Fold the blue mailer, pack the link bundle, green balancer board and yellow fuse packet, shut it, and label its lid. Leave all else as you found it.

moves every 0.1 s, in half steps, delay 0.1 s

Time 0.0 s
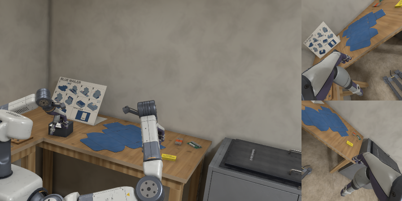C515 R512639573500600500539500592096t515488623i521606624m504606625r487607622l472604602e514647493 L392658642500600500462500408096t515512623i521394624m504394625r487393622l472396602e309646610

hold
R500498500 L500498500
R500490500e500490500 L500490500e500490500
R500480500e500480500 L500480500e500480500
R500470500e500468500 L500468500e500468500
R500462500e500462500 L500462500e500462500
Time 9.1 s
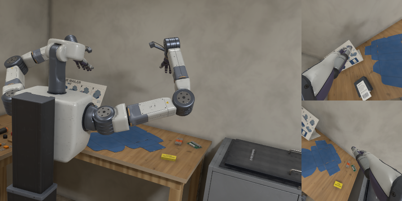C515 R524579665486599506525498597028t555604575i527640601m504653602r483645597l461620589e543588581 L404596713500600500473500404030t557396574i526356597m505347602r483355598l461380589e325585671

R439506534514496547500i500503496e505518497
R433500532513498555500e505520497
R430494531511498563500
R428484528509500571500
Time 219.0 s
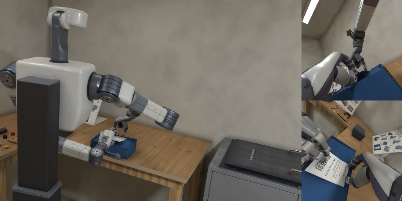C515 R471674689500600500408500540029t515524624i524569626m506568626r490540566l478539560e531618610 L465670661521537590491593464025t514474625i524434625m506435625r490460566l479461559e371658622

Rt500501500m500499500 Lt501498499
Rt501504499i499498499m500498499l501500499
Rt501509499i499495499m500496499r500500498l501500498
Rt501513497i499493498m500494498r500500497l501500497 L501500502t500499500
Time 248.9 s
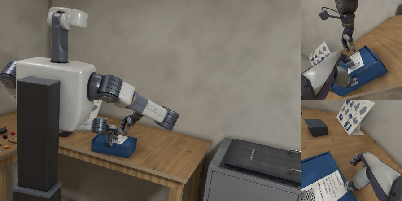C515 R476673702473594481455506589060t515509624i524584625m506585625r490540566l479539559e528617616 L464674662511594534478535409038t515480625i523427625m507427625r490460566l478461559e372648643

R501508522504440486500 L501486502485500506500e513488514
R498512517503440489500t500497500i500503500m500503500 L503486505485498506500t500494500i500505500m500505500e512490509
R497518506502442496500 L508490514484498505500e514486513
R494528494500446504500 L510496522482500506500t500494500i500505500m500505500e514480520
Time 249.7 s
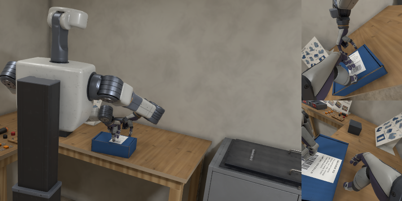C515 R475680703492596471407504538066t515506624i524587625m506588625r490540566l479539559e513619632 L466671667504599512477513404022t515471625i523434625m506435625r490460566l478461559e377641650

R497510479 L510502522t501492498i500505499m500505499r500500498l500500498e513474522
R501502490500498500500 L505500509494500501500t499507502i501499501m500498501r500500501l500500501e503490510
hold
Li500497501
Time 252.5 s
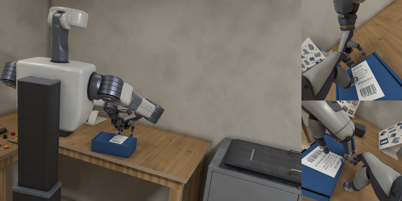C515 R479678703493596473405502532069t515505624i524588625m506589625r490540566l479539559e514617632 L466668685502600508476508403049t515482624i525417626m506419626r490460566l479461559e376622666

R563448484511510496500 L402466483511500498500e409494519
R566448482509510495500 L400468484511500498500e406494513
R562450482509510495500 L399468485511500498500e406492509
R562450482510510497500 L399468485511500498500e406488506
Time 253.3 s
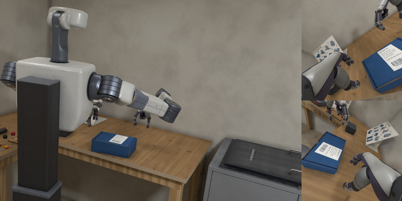C515 R505657697497599489411502546070t515505624i524589625m506589625r490540566l479539559e535607613 L425653679506597524477525406061t515491624i524415625m506415625r490460566l479461559e335617669

L488498500
R502502503500500500500
hold
hold
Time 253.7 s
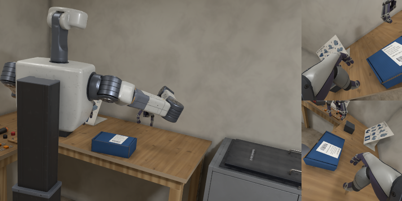C515 R507655696498599490412503547070t515505624i524589625m506589625r490540566l479539559e535607612 L422653679506597525477525406061t515491624i524415625m506415625r490460566l479461559e333617669

hold
R497500499
R497500499
hold
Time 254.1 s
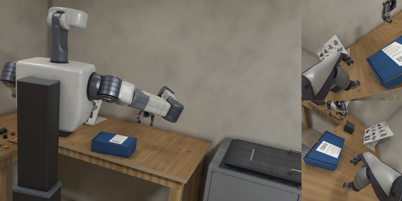C515 R506655696498599490412503547070t515505624i524589625m506589625r490540566l479539559e535607612 L422652679506597525477525406061t515491624i524415625m506415625r490460566l479461559e334617669

hold
hold
hold
hold
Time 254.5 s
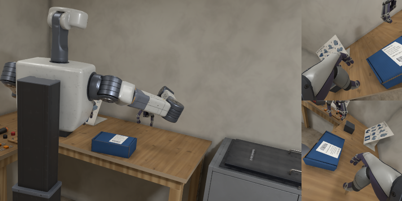C515 R506655696498599490412503547070t515504624i524589625m506589625r490540566l479539559e535607612 L422653679506597525477525406061t515491624i524415625m506415625r490460566l479461559e334617669

hold
hold
hold
hold
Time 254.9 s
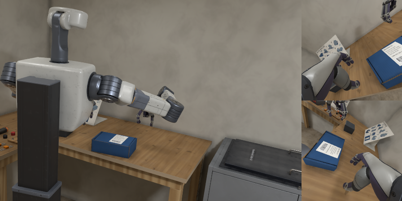C515 R506655696498599490412503547070t515505624i524589625m506589625r490540566l479539559e535607612 L422653679506597525477525406061t515491624i524415625m506415625r490460566l479461559e334617669

hold
hold
hold
hold
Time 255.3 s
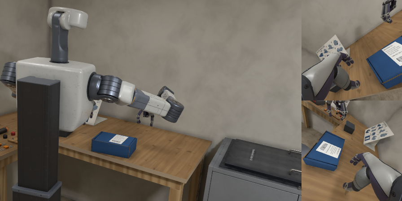C515 R506655696498599490412503547070t515505624i524589625m506589625r490540566l479539559e535607612 L422653679506597525477525406061t515491624i524415625m506415625r490460566l479461559e334617669

done
